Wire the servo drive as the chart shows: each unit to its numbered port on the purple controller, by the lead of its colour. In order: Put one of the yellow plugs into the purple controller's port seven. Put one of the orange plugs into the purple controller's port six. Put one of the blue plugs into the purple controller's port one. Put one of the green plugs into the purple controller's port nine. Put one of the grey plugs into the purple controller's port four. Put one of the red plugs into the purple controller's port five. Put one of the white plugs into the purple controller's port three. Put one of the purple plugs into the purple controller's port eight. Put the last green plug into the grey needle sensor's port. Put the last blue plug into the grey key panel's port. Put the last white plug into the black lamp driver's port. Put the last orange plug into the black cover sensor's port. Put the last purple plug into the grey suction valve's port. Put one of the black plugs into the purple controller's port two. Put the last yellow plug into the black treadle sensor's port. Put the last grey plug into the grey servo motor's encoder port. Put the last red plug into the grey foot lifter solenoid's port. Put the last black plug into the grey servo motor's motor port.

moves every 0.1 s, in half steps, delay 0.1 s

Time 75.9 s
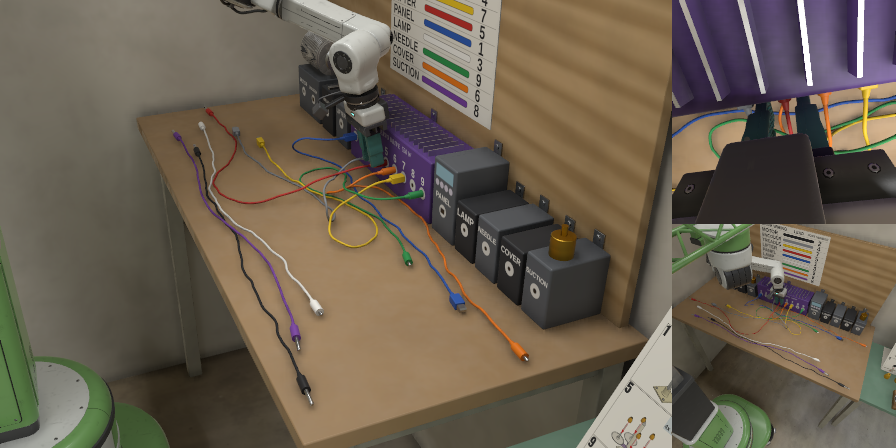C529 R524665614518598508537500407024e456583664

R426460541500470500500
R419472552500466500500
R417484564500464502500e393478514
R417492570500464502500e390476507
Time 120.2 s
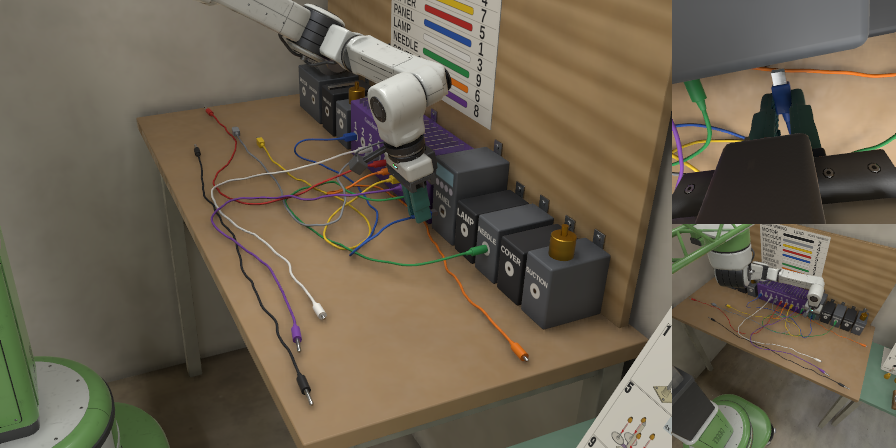C529 R543669557522597509537500407016e496603627

hold
hold
R506500501
R511500505
R515500505e508490500
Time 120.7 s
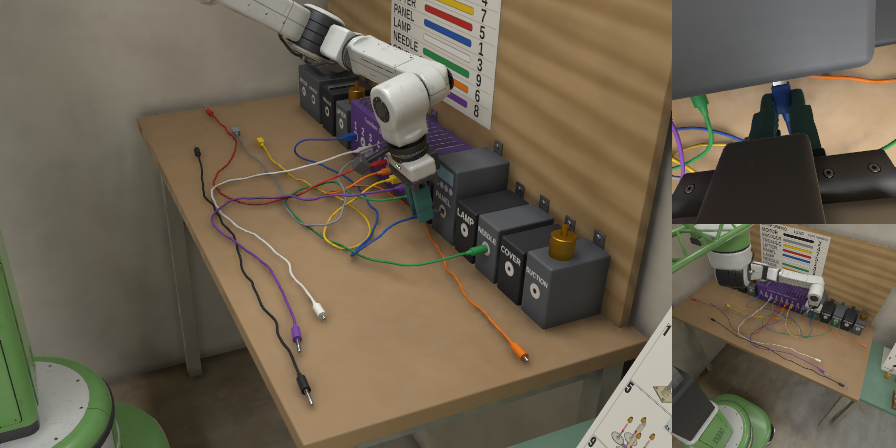C529 R545669557522597509537500407016e496603627

R515498505
R517498506500500498500
R523498509501500496500
R527496510503500495500
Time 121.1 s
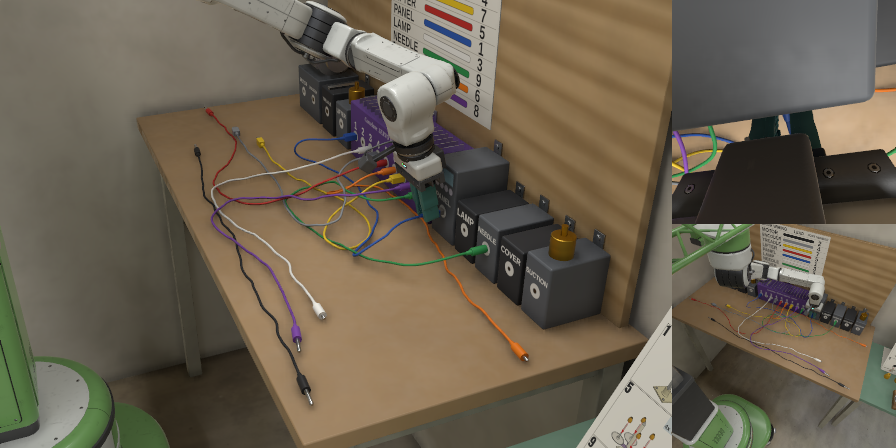C529 R547669558522597509537500407016e497602627

R528496510
R527496510502500492500
hold
hold
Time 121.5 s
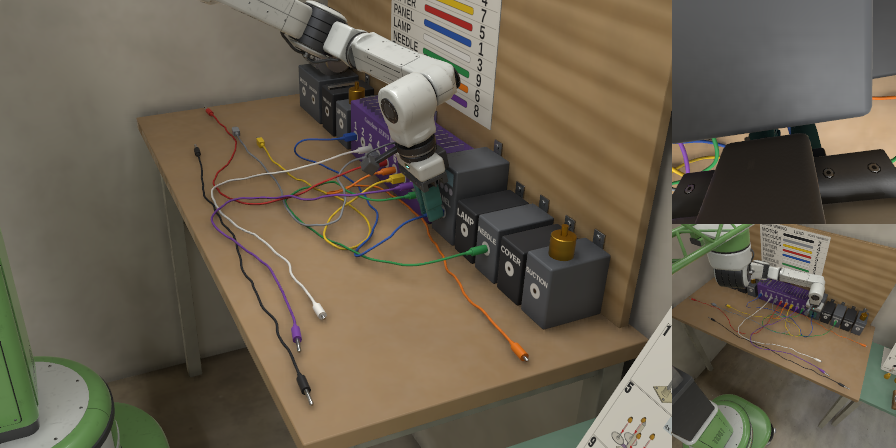C529 R549669559524596510537500407016e497601626

R508496502498500502500
R498498498497500503500
R497498497
R497498497
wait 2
R497498497497500505510
R497498497497500505508
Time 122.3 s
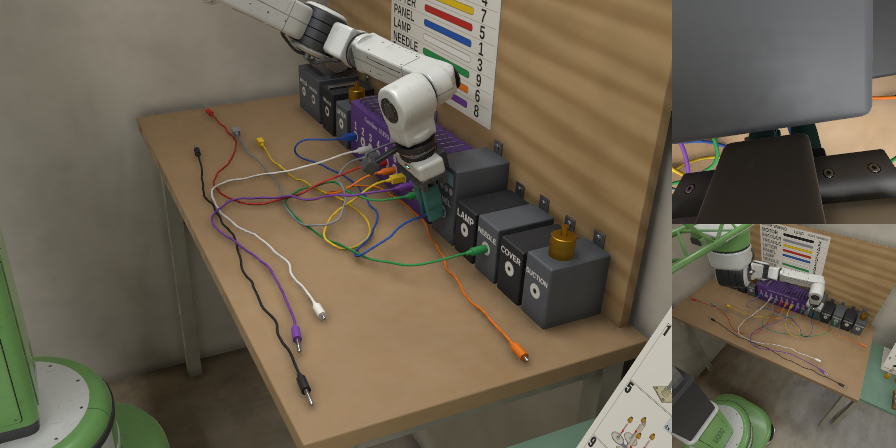C529 R549669559524596510537500407016e497602627

hold
hold
hold
hold
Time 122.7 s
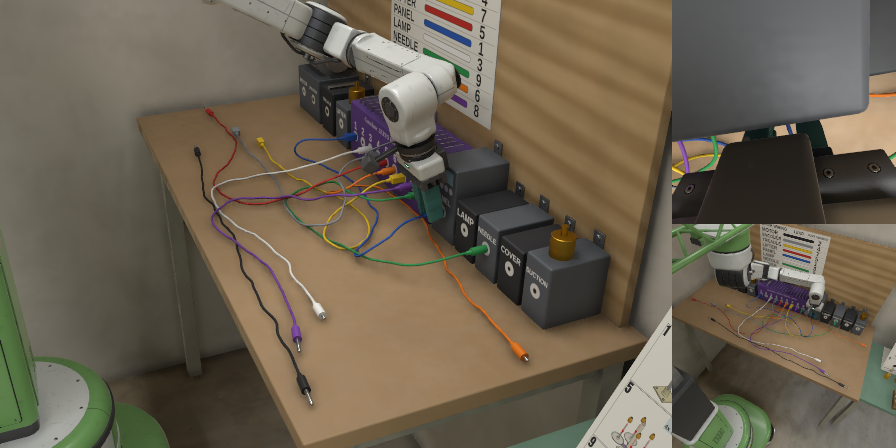C529 R548669559523597509537500407024e497602626

hold
hold
R492480498
R485460493500502500500
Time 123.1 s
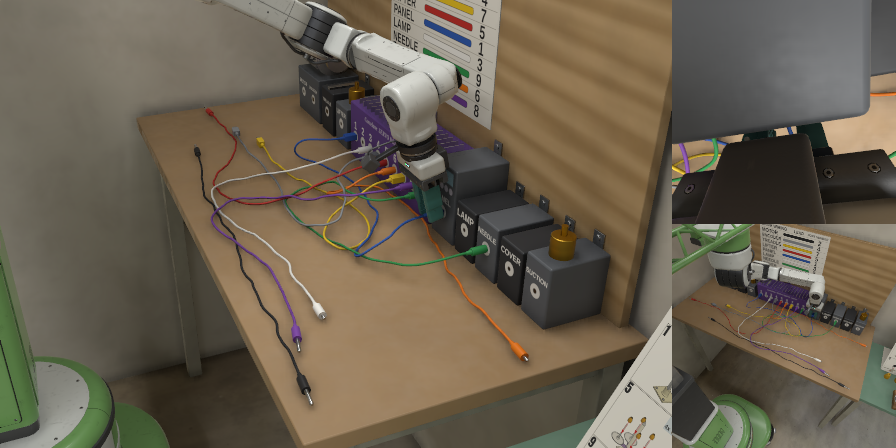C529 R548669559522597509537500407024e497602626

R478452481500512500500e513476505
R470458467502524500500e516476499
R462466457502534500500e518478494
R459474452500536502500e517484489
